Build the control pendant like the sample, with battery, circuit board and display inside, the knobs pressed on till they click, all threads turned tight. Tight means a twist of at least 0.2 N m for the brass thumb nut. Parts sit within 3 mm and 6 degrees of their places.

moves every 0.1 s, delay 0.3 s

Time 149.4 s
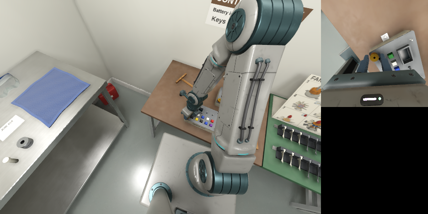C562 R545684333500600501562500578033e554539316

R500500500500444500500
R500500500500444500500
R500499500500444500500
R500499500501444500500
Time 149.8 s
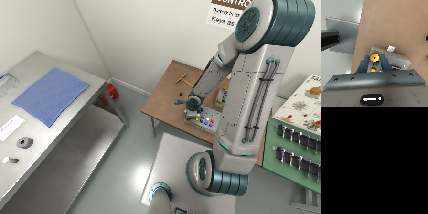C562 R545684333500600501485499599033e561540316

R500500500501444500500
R500500500500444500500
R500500500500444500500
R500500500500447500500
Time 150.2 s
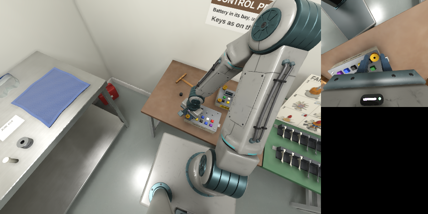C562 R545684333500600501418499557033e569542316

R500500500500466500500
R500500500500487500500
hold
hold
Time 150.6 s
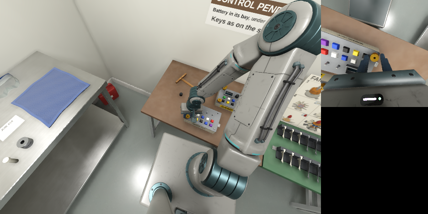C562 R545684333500600501401500484033e575544316

R500500500500523500486
R500500500500546500500
R500500500500556500500
R500500500500557500500
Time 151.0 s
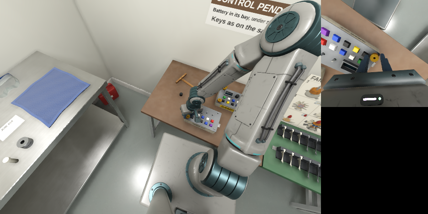C562 R545684333500600501402500482033e574544316

R500500500500557500492
R501500500500557500500
R501500500500557500500
R501500500500556500500
